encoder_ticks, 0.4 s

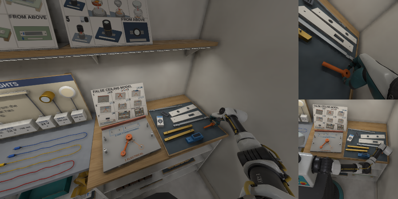R joints 23 55 54 63 -53 -29, 442 -690 837, -1 -8 -100, 99 -10 0, 13, tips 15 28 124, 15 67 125, 7 44 64, -10 40 58, -21 41 52. Torso joints 353. Base. Camera 92 -34 1469, 77 -25 -59, -30 -95 1
2307,2677,2658,2763,1445,1713,13,15,28,124,15,67,125,7,44,64,-10,40,58,-21,41,52,353,0,0,2048

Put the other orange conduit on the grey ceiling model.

2118,2733,2974,2606,1431,2161,0,16,43,120,17,52,121,7,45,63,-10,42,56,-21,41,51,353,0,0,2048
